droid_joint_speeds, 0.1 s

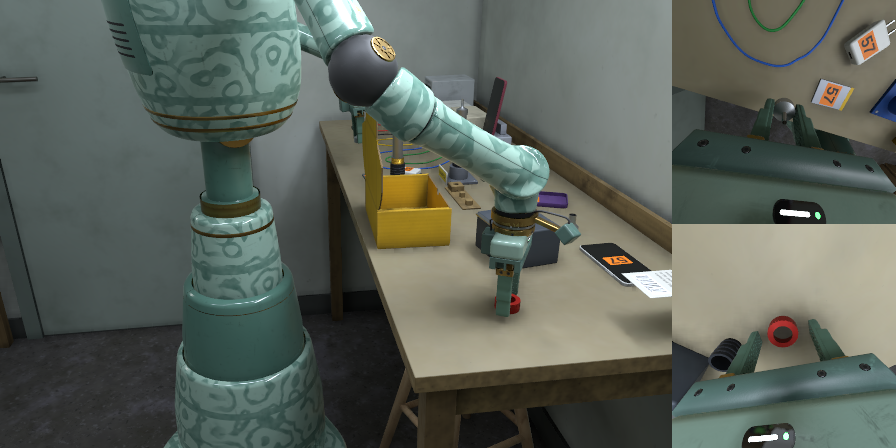R joints -7 47 -9 64 -146 68 24, 245 -553 840, 0 -2 -100, -84 -55 1, 66. L joints 48 28 -78 68 -145 76 3, 464 203 911, 6 -2 -100, -32 -95 0, 28. Torso joints 552. Base. Camera -441 -1149 1346, 48 79 -39, 85 -53 -3

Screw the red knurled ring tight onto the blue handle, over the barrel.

[-0.02, 0.01, 0.01, 0.03, 0.00, 0.01, 0.01, 0.71, 0.00, 0.00, 0.00, 0.01, -0.01, 0.00, 0.01, 0.84, 0.000, 0.000, 0.000, 0.00]
